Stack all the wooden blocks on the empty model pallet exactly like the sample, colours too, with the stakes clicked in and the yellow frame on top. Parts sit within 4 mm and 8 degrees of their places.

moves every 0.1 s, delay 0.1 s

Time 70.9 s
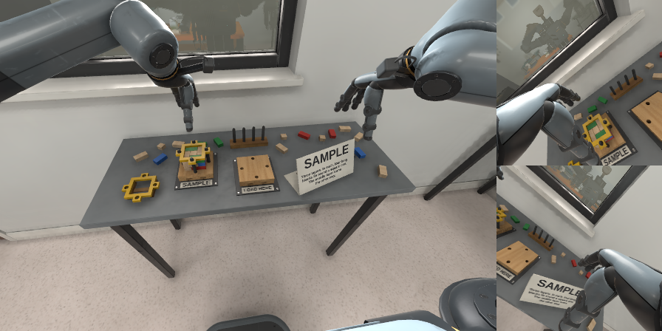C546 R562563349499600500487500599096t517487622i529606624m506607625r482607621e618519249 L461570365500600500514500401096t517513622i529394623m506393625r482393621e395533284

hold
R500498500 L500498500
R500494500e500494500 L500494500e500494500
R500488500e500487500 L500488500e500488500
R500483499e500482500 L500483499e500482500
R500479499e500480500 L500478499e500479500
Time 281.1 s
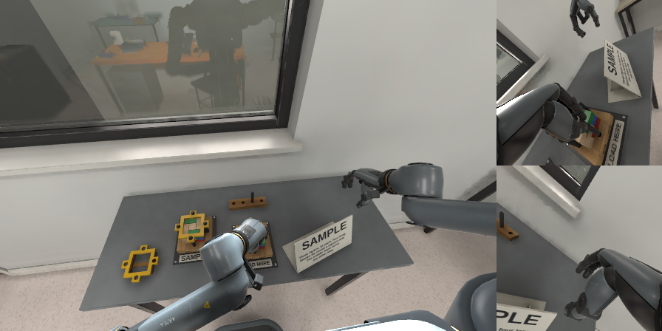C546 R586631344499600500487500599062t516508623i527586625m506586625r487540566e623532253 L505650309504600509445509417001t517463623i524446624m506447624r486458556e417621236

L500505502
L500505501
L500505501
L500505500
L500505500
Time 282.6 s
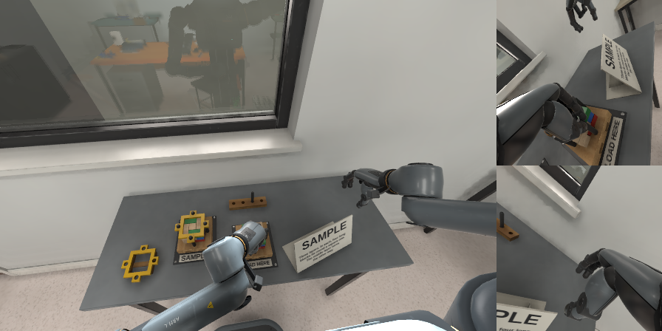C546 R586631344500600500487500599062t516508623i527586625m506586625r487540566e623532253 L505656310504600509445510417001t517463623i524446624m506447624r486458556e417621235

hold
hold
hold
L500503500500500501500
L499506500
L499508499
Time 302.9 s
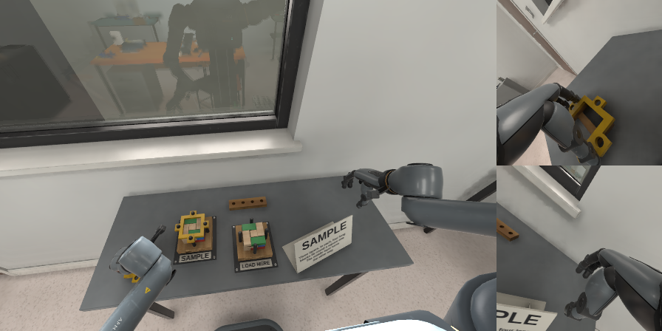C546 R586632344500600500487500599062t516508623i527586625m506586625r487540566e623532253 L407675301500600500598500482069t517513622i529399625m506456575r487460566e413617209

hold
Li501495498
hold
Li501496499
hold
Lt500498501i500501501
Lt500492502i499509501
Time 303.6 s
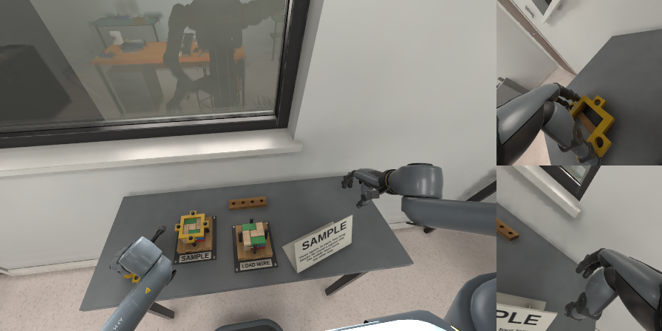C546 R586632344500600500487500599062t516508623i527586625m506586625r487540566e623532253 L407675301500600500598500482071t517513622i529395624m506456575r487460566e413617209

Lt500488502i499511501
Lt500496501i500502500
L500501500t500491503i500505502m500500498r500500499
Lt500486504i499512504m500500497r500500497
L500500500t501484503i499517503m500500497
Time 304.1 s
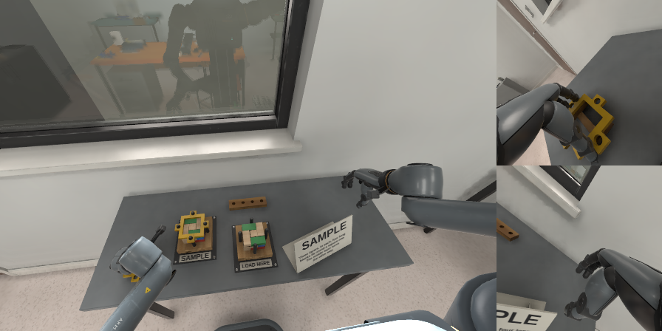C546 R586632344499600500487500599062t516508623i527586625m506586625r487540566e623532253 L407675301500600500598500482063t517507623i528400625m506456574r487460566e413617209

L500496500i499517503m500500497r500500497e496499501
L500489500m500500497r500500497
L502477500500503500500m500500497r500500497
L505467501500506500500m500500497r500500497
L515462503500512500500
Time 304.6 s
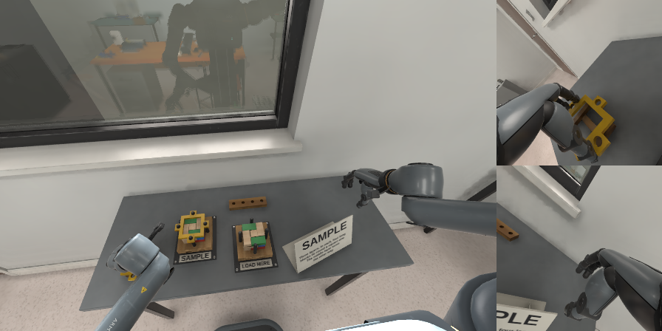C546 R586631344500600500487500599062t516508623i527586625m506586625r487540566e623532253 L408668301500600500598500479061t516506624i528402626m506456569r487460561e412616208

L525461505500517501500t502485503m500500497r500499497e489494502
L535466507500519501500e489496508
L541473509500520500500m500500497e494500513
L545479510500520500500r500499499e498503517
L548482511500520500500e500505521
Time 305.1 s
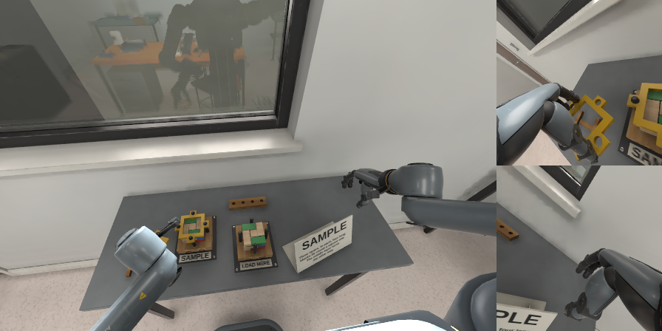C546 R586631344500600500487500599062t516508623i527586625m506586625r487540566e623532253 L425650305499600501586501449061t516507624i528402626m506456565r487459557e407614211

L549486511500521499500e502506523
L549489511500521499500e505506524
L550492511500520499500e507507526
L550494511500520500500e509506528
L550496512500520500500e511506529
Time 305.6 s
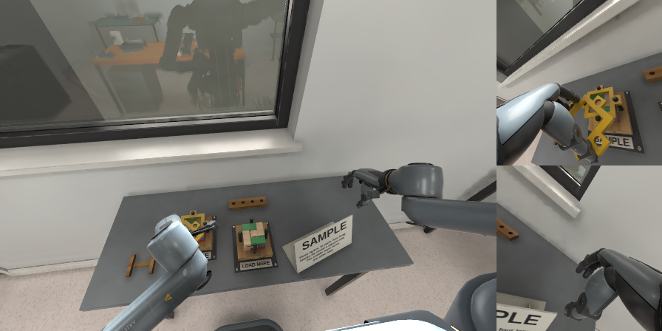C546 R586631344500600500487500599062t516508623i527586625m506586625r487540566e623532253 L449644311499600500563501423061t516507624i528402626m506456564r487458557e409617224

L550498512500520499500e513505528
L550500511500520499500e513504528
L550502511500521499500
L550504511500521499500
L549506511500521499500
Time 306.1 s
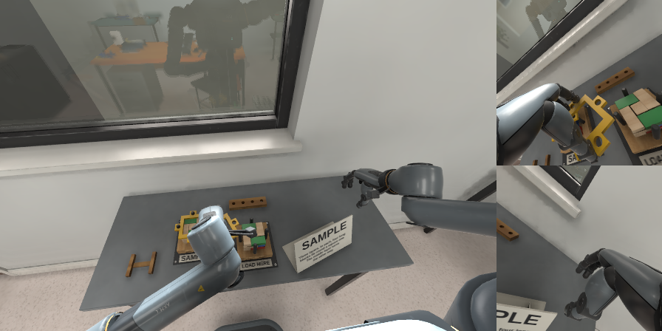C546 R586631344500600500487500599062t516508623i527586625m506586625r487540566e623532253 L479643318499600500525501403061t516507624i528402626m506456564r487458557e416620240

L545508510500521500500
L540510509500520499500e508497522
L530512507500518499500
L520513505500515499500t503485503m500499499r500499499
L510510502500509499500
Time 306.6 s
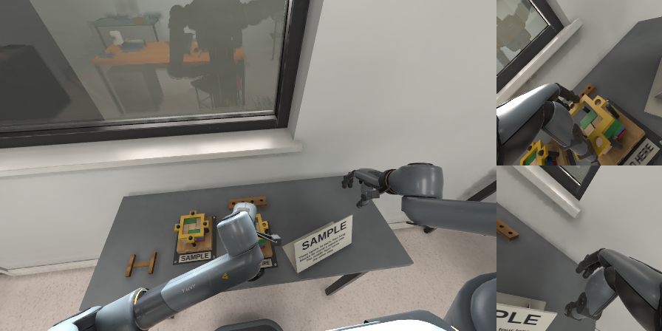C546 R586631344499600500487500599062t516508623i527586625m506586625r487540566e623532253 L500649322499600500489500401061t516507624i528402626m506456564r487458557e422619252

L503508501500505499500
L500505500
L500502500
hold
hold
hold
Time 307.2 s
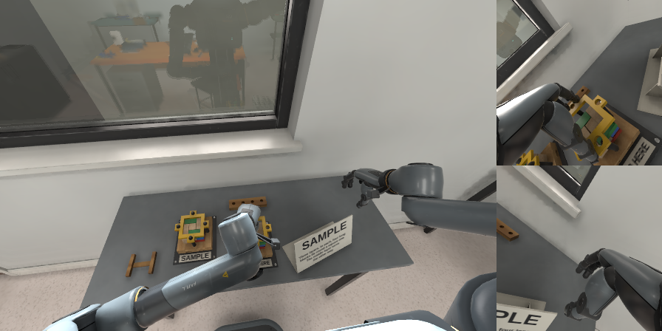C546 R586631344499600500487500599062t516508623i527586625m506586625r487540566e623532253 L502652323500600500482500402062t517507624i528402626m506455563r486457556e421619253

L499501500499499499500
L499502501498497498500
L499503501499497498500
L499504500
L499505500
L500505500
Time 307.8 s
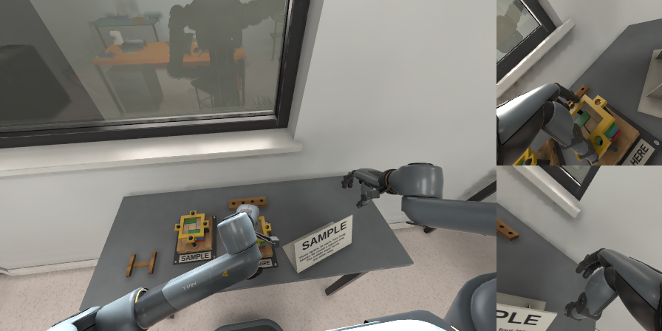C546 R586631344499600500487500599062t516508623i527586625m506586625r487540566e623532253 L502653323502600499485499401062t517507624i528402626m506455563r486457556e422619252

L500505500
L500505500
L500506500
L500506500
L500505500
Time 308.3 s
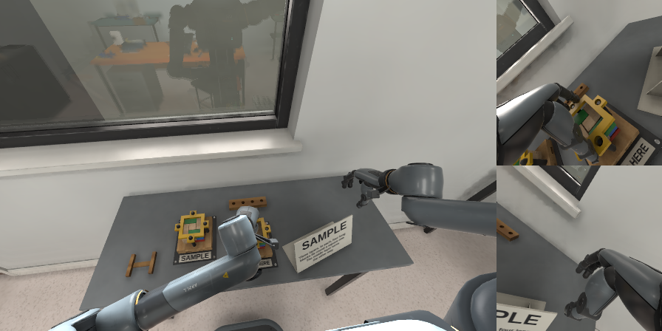C546 R586631344499600500487500599062t516508623i527586625m506586625r487540566e623532253 L502656323502600499485499401062t517507624i528402626m506455563r486457556e422620252

L500505500
L500505500
L500504500
L500503500
hold
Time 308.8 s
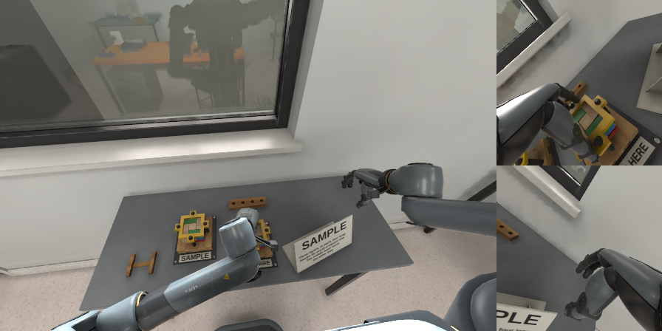C546 R586631344499600500487500599062t516508623i527586625m506586625r487540566e623532253 L502659323502600499485499401062t517507624i528402626m506455563r486457556e422620251

hold
Lt501488502i499512502
L500501500499500500500t500496501i499504501
Lt500501500i500499500
Lt500501500i500499500
Lt500501500i500499500
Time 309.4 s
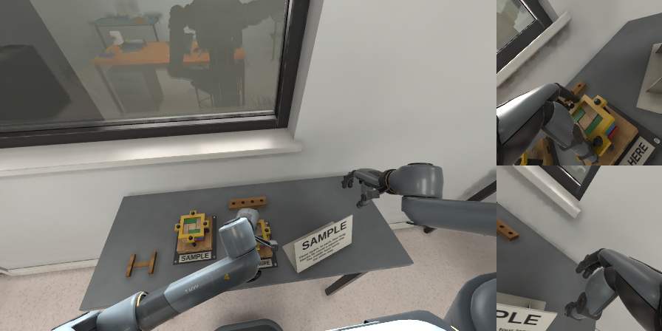C546 R586631344500600500487500599062t516508623i527586625m506586625r487540566e623532253 L502659323502600499485499401064t517509623i528401626m506455563r486457556e422620251

Lt500501500i500499500
Lt501503499i500499499
hold
Li500499500
Li500497500m500501504r500501504
Lt499501500i500497500m500502507r500503506
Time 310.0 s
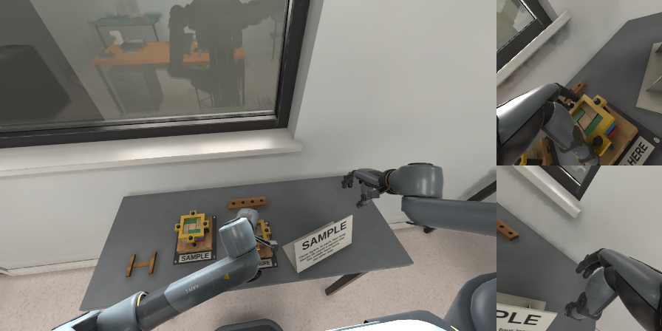C546 R586631344499600500487500599062t516508623i527586625m506586625r487540566e623532253 L502659323502600498485499401069t518512622i529398625m506455563r486457556e422620251

Lm500501508r500502507
Li500498499m500500506r500501506
Lm500500505r500500504
Lm500500503r500500503
hold
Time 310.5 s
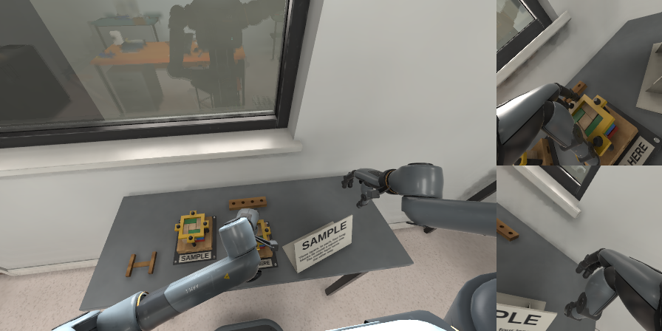C546 R586631344499600500487500599062t516508623i527586625m506586625r487540566e623532253 L502659323502600498485499401071t517513622i529395624m506456573r487460565e422620251

hold
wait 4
L499496500
L499490500
L500481503
L500473508500499500500e502496513
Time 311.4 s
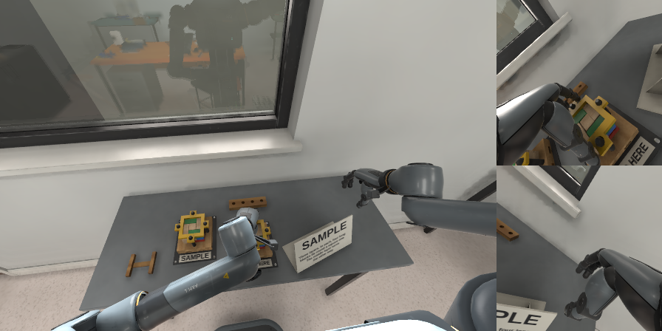C546 R586631344499600500487500599062t516508623i527586625m506586625r487540566e623532253 L502657323502600498485499401071t517513622i529395624m506456574r487460566e422620251

L498468522
L496468537
L493471546500499500500
L489472549
L481474547500499500500
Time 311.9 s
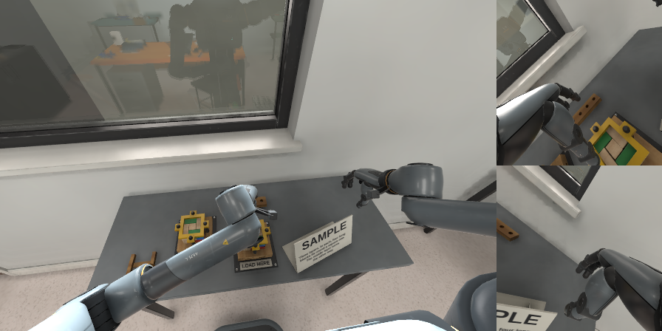C546 R586631344500600500487500599062t516508623i527586625m506586625r487540566e623532253 L500641338502600498487499401071t517513622i529395624m506456574r487460566e425616263

L474476542500498500500e494483523
L465478530501498500500
L459481515501498500500
L454485497
L450488481500498500500
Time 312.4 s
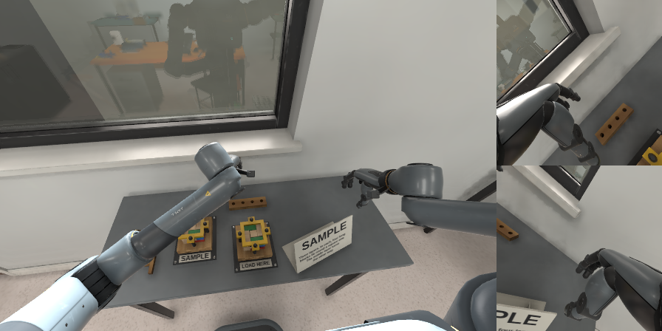C546 R586632344499600500487500599062t516508623i527586625m506586625r487540566e623532253 L485629356502600499490499401071t517513622i529395624m506456574r487460566e420609272

L452492470
L456496463500499501500
L460499459500499501500
L463502457
L468504459499499500500
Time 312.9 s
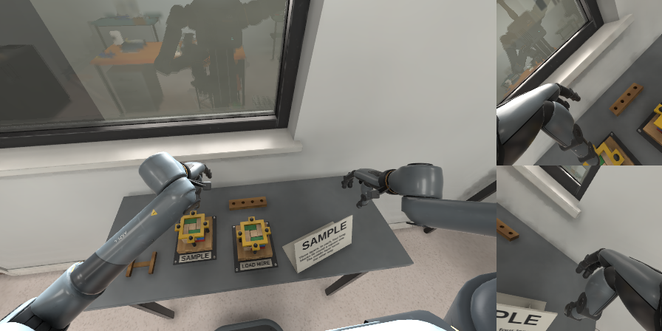C546 R586632344499600500487500599062t516508623i527586625m506586625r487540566e623532253 L460625340502600500492500400071t517513622i529395624m506456574r487460566e404610252

L473505463e480492454
L480506470500499500500
L485507477
L491507486499499501500
L495506493
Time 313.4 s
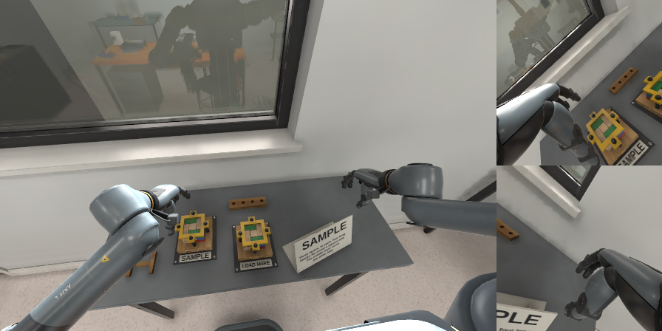C546 R586632344499600500487500599062t516508623i527586625m506586625r487540566e623532253 L446628323502600500493500400071t517513622i529395624m506456574r487460566e394607228

L498504497
hold
hold
hold
hold
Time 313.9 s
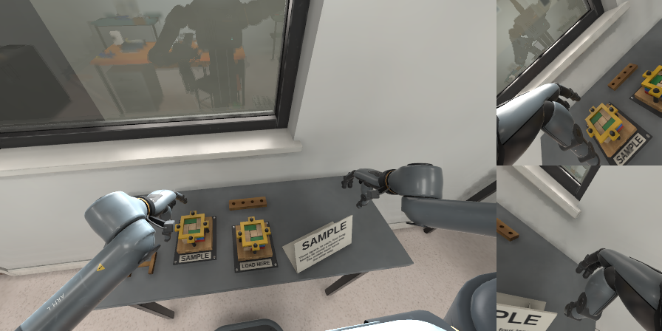C546 R586632344500600500487500599062t516508623i527586625m506586625r487540566e623532253 L445629320501600499494499400071t517513622i529395624m506456574r487460566e394607225

hold
hold
hold
hold
hold
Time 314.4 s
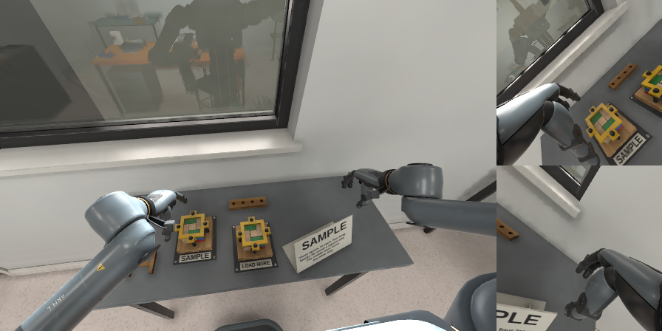C546 R586632344500600500487500599062t516508623i527586625m506586625r487540566e623532253 L445629320501600499494499400071t517513622i529395624m506456574r487460566e394607225

done
